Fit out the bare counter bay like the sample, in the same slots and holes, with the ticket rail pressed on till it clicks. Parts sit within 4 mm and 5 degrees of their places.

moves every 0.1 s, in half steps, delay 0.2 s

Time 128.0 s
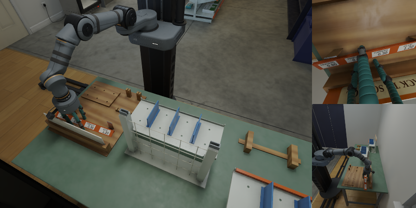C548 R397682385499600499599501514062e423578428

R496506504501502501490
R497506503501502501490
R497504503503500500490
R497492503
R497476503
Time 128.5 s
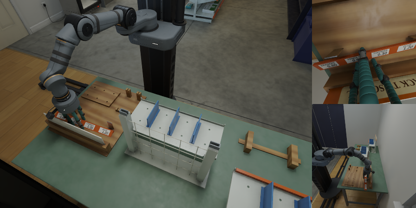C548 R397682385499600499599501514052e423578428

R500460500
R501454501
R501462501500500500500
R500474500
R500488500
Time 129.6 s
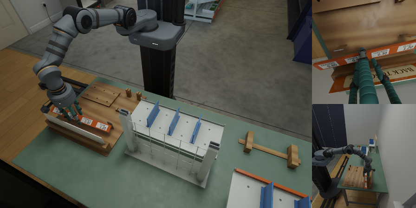C548 R397671386499600500599501514051e424570430

R516420485
R519418482
R519426482501498501500
R515444484500492503500
R511460488497486506500
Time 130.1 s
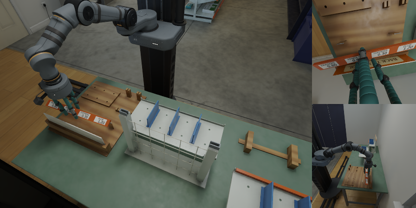C548 R400654383499600500599501514051e428563431

R509466490496478510500e516474509
R508464491498472511500
R509462490498470514500
R509460487499468516500
R511460485501466517500
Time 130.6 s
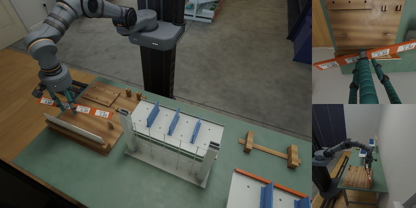C548 R403641379492600497595509530051e434556433

R512460487501466517500
R511460488501468517500
R509458487501468517500
R509458487502468518500
R511460488505468518500
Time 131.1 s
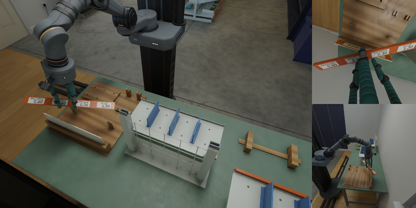C548 R406629375476597492577524560051e443547436

R511460488507468519500
R512460487507468519500
R509458487507470519500
R511458488507470519500
R512458487510470519500
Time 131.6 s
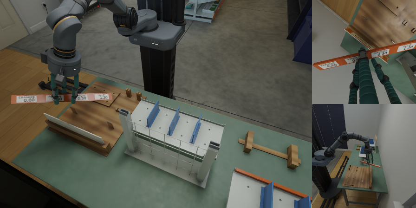C548 R408619372464592487552531579051e449543437

R509458487511470521500
R509460487511472521500
R511460488510472522500
R511458488511472521500
R511458488513472522500
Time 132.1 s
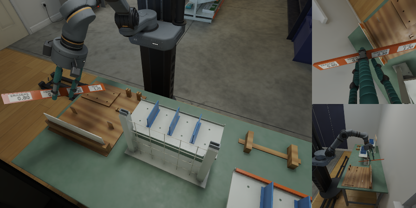C548 R412607368449585482518530594051e458539439

R509458487514474523500
R511458488515474522500
R509462490512478519500
R507468493511482518500
R504476493509486514500
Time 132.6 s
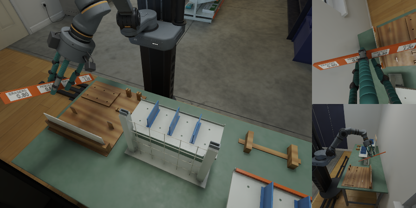C548 R414596365439576478490520597051e463538439

R503484494506492508500
R501492499502496504500
hold
hold
hold
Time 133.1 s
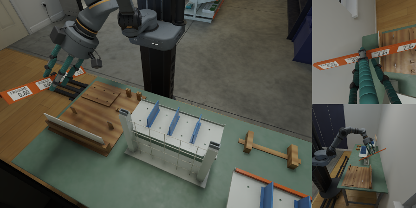C548 R415591364434571476478512597051e466537440

hold
hold
B500499502
R500500500 B500496510
B500492521
B500488533
